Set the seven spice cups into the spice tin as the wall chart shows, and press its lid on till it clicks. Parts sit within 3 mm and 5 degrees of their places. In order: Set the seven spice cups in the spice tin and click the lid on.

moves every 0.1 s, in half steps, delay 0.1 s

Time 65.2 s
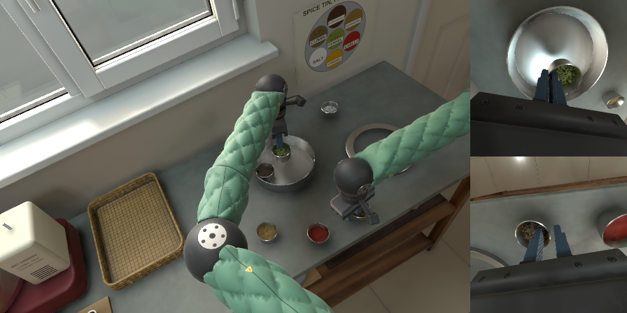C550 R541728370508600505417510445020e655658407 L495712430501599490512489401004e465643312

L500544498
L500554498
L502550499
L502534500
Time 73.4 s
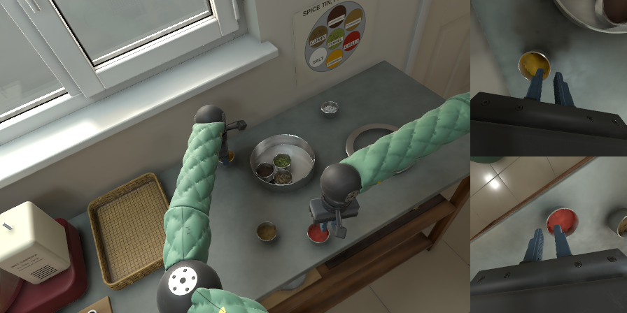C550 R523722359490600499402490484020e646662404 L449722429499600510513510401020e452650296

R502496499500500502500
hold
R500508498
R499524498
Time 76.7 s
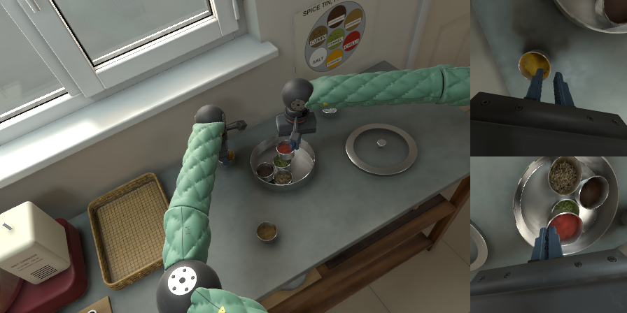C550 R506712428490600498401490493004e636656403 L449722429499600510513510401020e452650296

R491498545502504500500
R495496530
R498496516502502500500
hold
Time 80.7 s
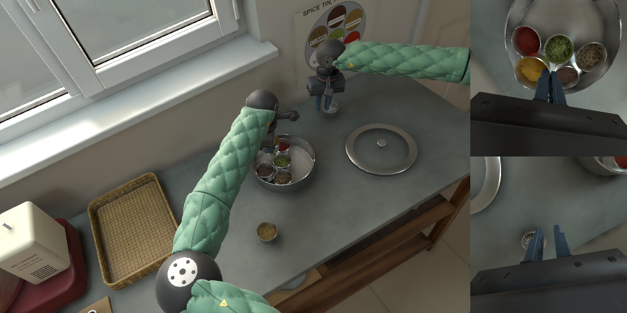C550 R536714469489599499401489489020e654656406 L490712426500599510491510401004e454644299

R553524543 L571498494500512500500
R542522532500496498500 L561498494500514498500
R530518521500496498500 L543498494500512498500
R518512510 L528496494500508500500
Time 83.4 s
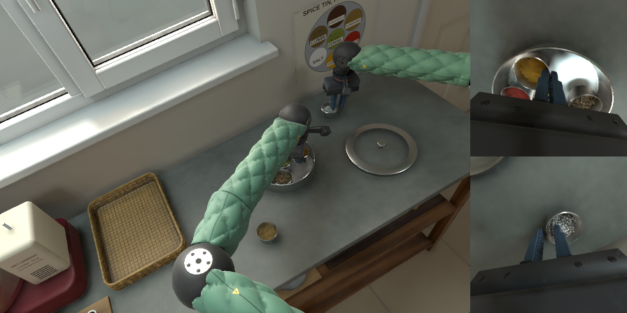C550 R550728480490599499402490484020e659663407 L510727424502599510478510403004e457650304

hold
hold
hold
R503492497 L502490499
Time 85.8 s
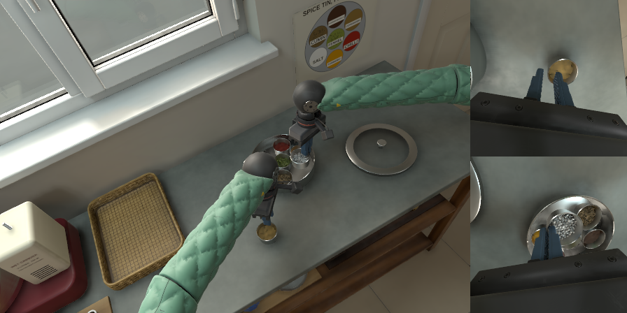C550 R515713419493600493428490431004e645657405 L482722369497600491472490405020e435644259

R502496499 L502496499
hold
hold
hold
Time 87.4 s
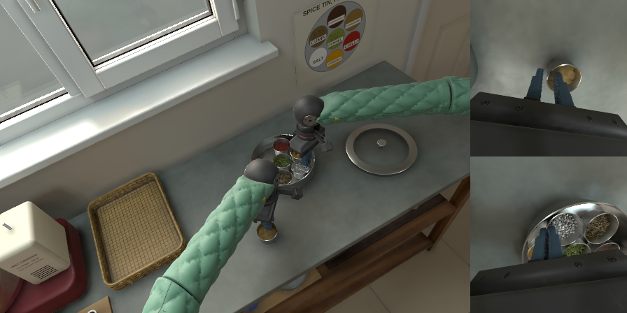C550 R515726419493599493429490430004e645664404 L482727369497599490471490405020e435647259

R502500499500500500500
hold
hold
hold
hold
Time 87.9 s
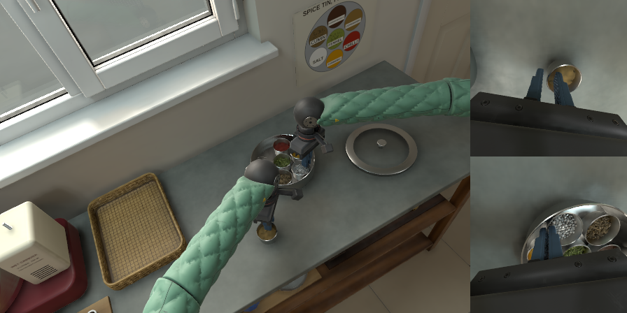C550 R515727419493599493429490430004e645665404 L482728369497599490471490405020e435647260

hold
R502498499500500500516 L502496499500500500480
hold
hold
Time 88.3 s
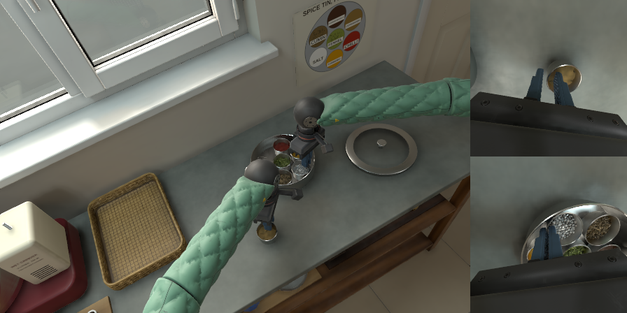C550 R515727419493599493429490430004e645665404 L482728369497599490471490405009e435647260

hold
hold
R502472499 L502478499
R504440499 L502452499
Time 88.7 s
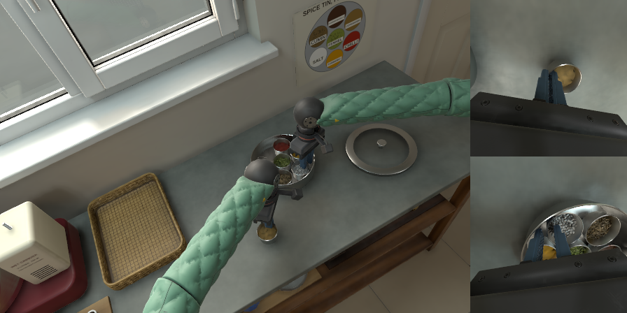C550 R515727419493599493429490430020e644665404 L482727369498599490471490405004e435647259

R508418500502502500500 L503430515
R514414501502506499500e493458503 L504424536e514472544
R541434510500510498500 L505442565500502502500
R574462518500512498500 L505470590
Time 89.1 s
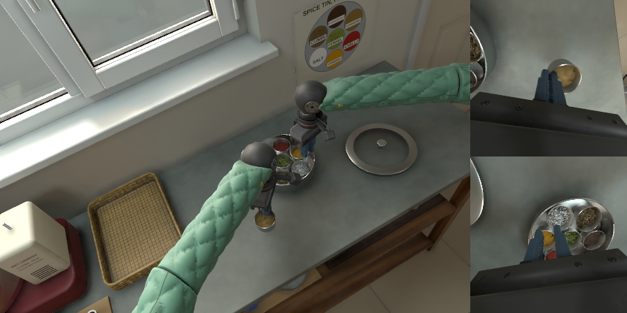C550 R517710419493600494427491432020e646656405 L482714374497600490471490405003e435642262

R596490521502512499500 L508488605500504500500
R600504520503512497500 L506496606
R601512518501512496500 L504498604502502500500
R601512518501512496500 L504496604502502500500e556508604
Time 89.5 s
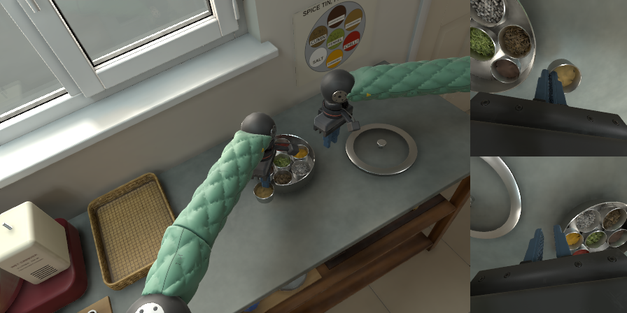C550 R537709424495600496421493439020e663654408 L483712397497599490469489405003e443641280

R601514518503512497500 L505496602e561508605
R602514520503512497500 L504498604501502502500e568512604
R598514519501512496500 L505498602501504502500
R590514517501512496500 L506498596
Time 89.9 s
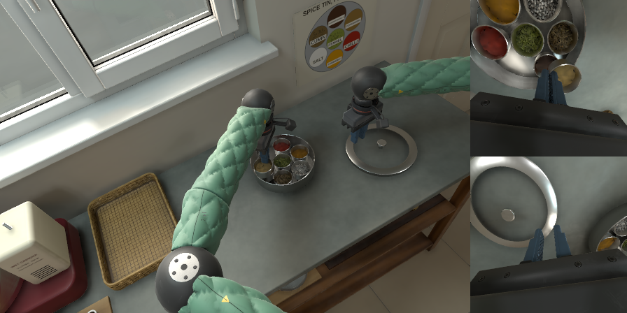C550 R558713428496600499416496446020e683655408 L484712419497599489468489406003e454641299

R579512515501512496500 L503500581502502500500
R565506511501512496500 L501498564502502500500
R546502507501512496500 L500496543502502500500
R526500502500508498500 L500496525501502502500
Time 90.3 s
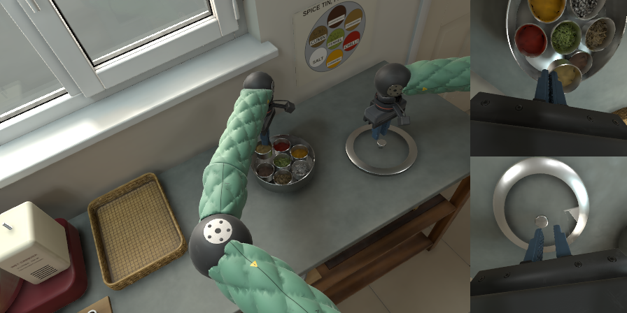C550 R574716431499600499411499454020e698656406 L485712436497599490466489406003e466643314

R513500499500504498500 L497498512
R504498499 L499498504
hold
hold
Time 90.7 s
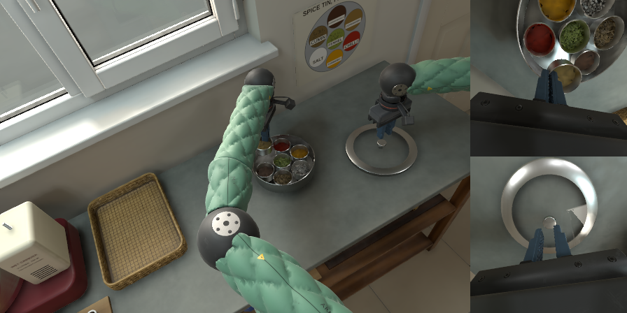C550 R577716432500600500410500457020e701656405 L485712439496599490465490407003e470643318

hold
hold
L497496495
R497496495 L495496495
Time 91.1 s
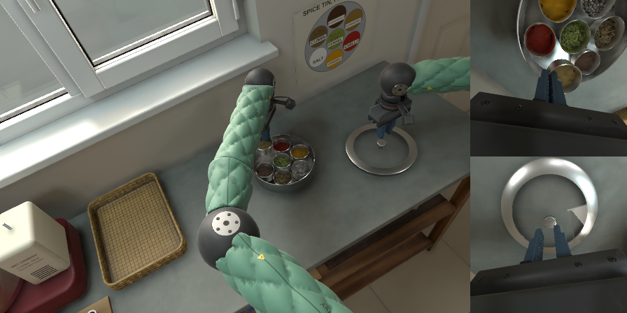C550 R577716432500600500410500457020e701656405 L485712439496599490465490407003e470643318

R495496495 L495496495
hold
hold
hold
R500510498502502500528 L500512498
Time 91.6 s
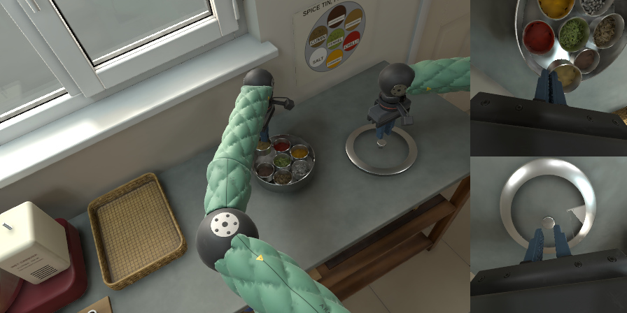C550 R576716431500600500410500457020e701656405 L484712439496599490466490407003e470643317

R500524498 L500526498
R500536498500500500500e483518502 L500544498
R499536498 L500550498
R499536498 L499544496
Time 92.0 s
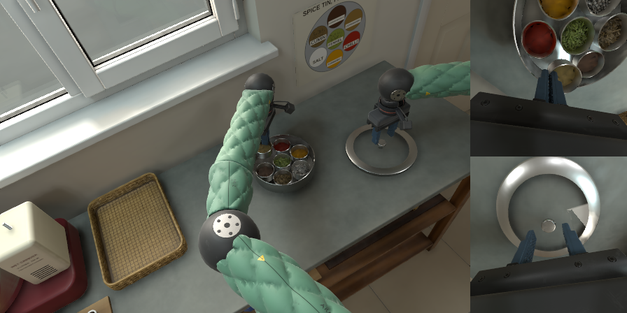C550 R576721431500600500410500457048e701657405 L484718439496599490466490407003e470646318

R500534498 L499530496
R501526496 L501518496
R501514496 L500510498
R499506498
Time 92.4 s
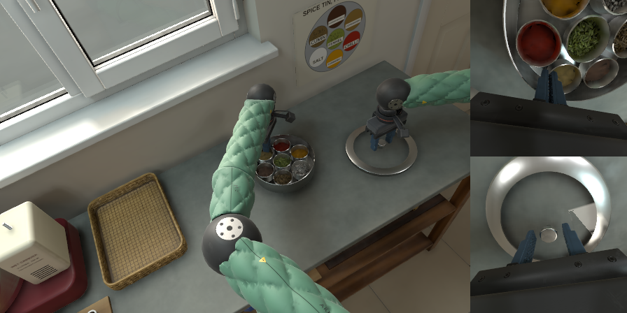C550 R576729431500600500410500457048e700661405 L484726439496599490466489407003e470651318

hold
hold
hold
R500496498 L499498496
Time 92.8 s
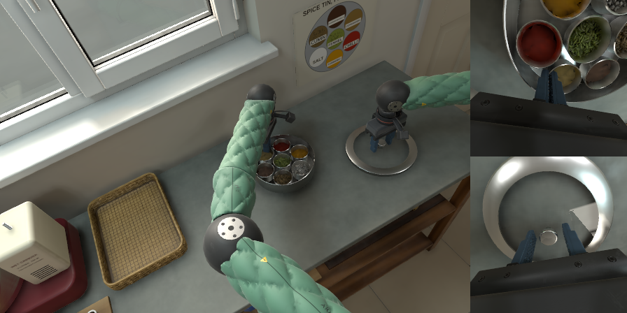C550 R576730431500600500410500457048e700661405 L484727439496599490466489407003e471651319

hold
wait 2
R499496498500500500460 L500498498500500500517
R499496498500500500460
R499498498500500500460
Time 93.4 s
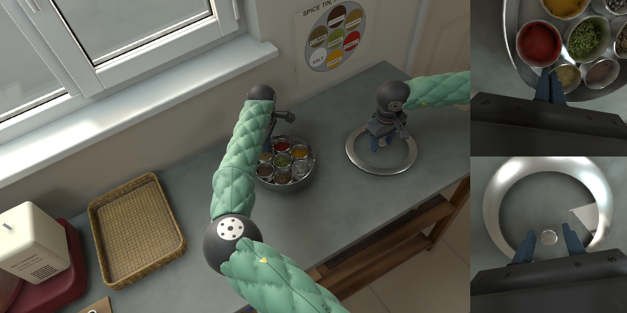C550 R576730431500600500410500457048e700661405 L484727439496599490466489407003e471651318

R500498498500500500467
hold
hold
R501488496 L499484496
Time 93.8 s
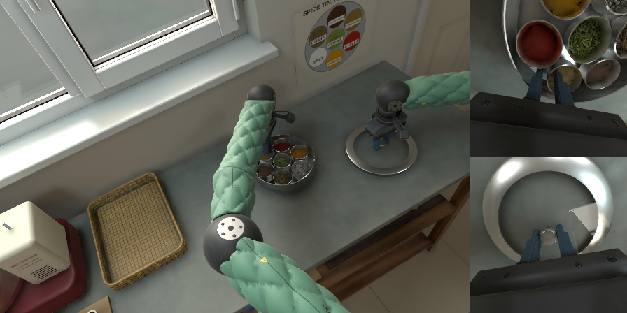C550 R576730432500600500410500457028e700661405 L484727439496599490466489407020e471651318

R501462496 L499456496
R491436496 L496434493
R470422495 L484434480502500499500
R447434491 L469450464
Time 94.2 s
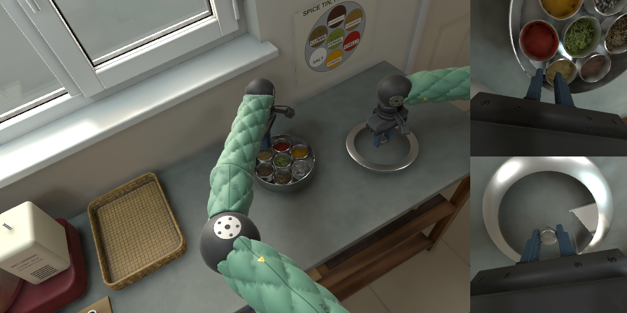C550 R576723431499600500410499457028e700659405 L484719438496599490466490407020e469647317

R418458489 L454468452502500499500
R400480487 L445480446502500499500
R395492485 L442484441502500499500
R396496486 L446484442502500499500
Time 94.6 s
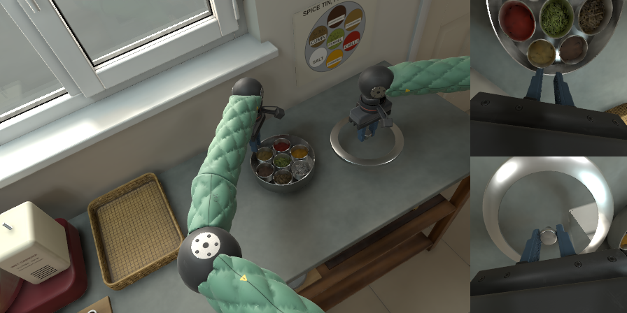C550 R560714430500600499410500457028e685655408 L475712429497600492465492407020e460643307

R398496486 L446482440504500499500
R400496487502500500500 L448484440
R396496486e382504486 L444484440502500499500
R398498486e381502482 L448486442502500499500
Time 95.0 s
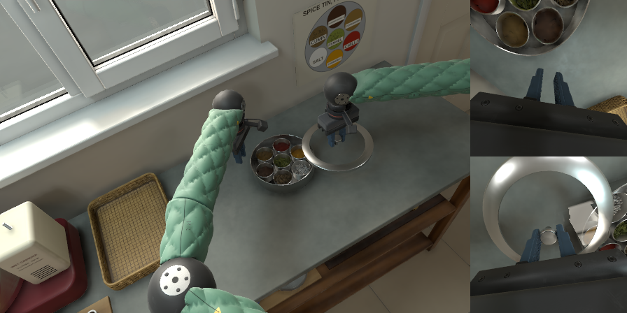C550 R537714428500600499410500457028e663655408 L462709417498600495465495406020e450642293

R398498488 L446486442502500499500
R400498489 L448486442502500499500e479506460
R408494490 L453484448502500499500e483500461
R418496491 L458486451e487502470
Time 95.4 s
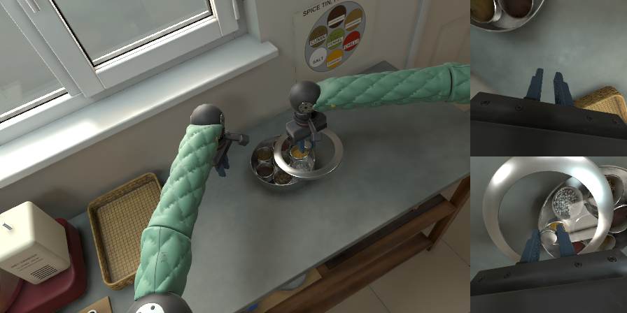C550 R514715425501600500410500457028e640655404 L450707405499600497465497406020e442642279

R434496491 L466488461502500499500
R452494495 L478488472
R466496496 L484492480502500500500
R482496498 L493494488502500500500
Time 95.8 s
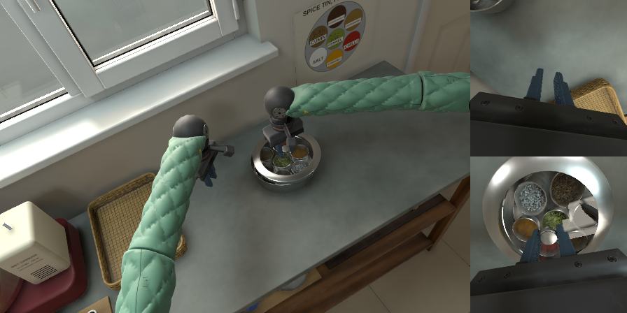C550 R498715424500600500410500457028e624655398 L442705396500600499465499406020e438641269

hold
R502494500
hold
L502496499
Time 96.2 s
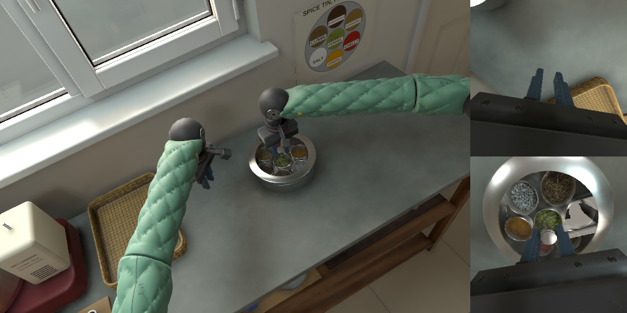C550 R496715423500600500410500457028e621655397 L440705395500600500465500406020e437641267

hold
hold
R506496499 L506496501
L508494502
R506496501
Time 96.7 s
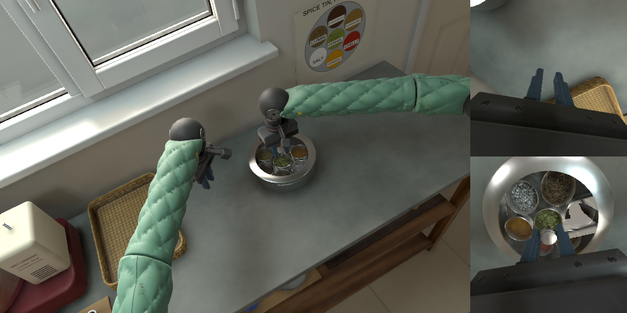C550 R496715423500600500410500457028e621655397 L440705395500600500465500406020e438641267

hold
hold
hold
R502504499
R502510499
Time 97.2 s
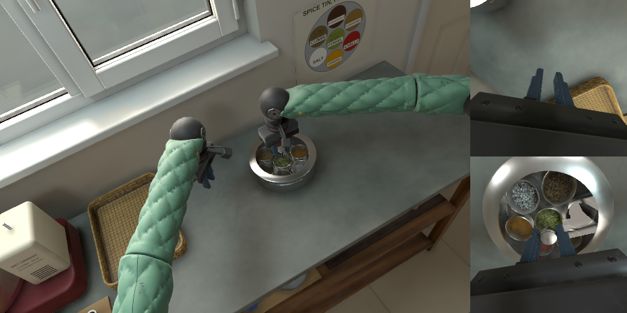C550 R496715424500600500410500457028e621655397 L441704395500600500465500406020e438641267

R502514499
R502512499
R502514499
R502514499
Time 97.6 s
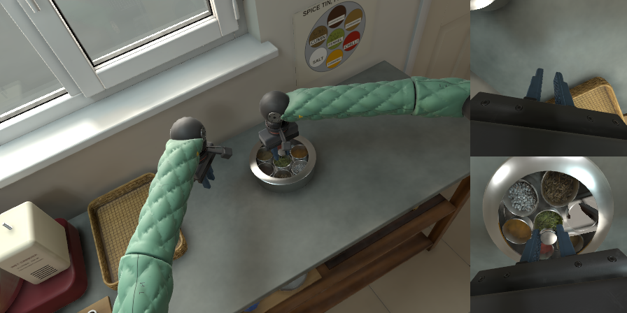C550 R496719424500600500410500457028e621656397 L441704395500600500465500406020e438641268

R502512499
R504516499
R504518499
hold
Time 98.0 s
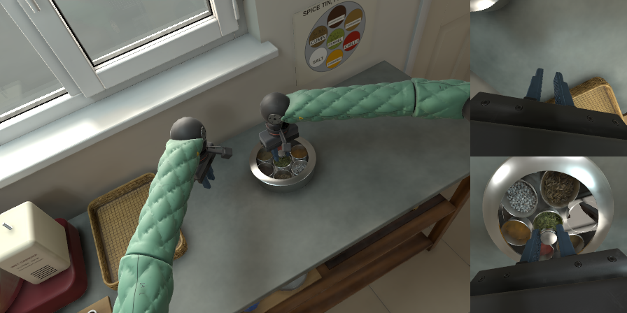C550 R496720424499600500410500457028e621657397 L441704395500600500465500406020e438641268

R504510499
R504502499 L502498500
R504500499
hold
